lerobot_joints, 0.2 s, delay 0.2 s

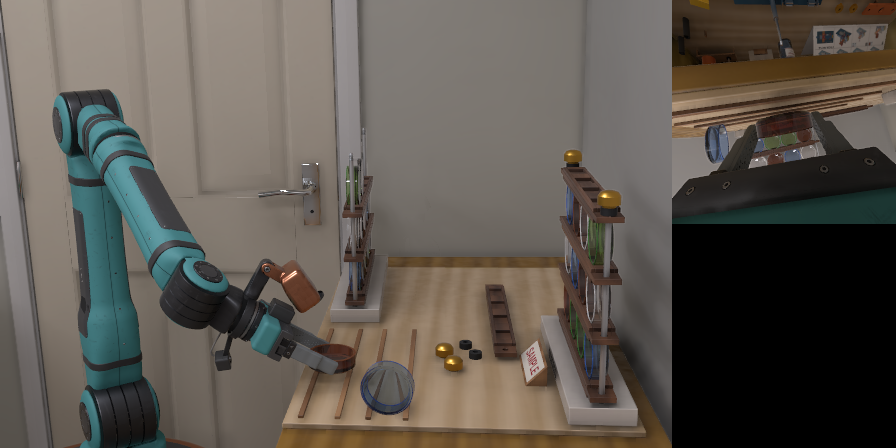R joints 40 -7 124 68 59 -105, 598 -225 46, 75 40 -52, -47 88 0, 74. Camera 1047 -1423 560, -32 92 -23, 95 33 -3
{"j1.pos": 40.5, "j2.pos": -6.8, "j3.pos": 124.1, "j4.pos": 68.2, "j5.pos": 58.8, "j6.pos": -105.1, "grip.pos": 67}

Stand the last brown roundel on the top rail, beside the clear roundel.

{"j1.pos": 29.5, "j2.pos": -4.0, "j3.pos": 109.4, "j4.pos": 26.8, "j5.pos": 69.7, "j6.pos": -84.2, "grip.pos": 58}
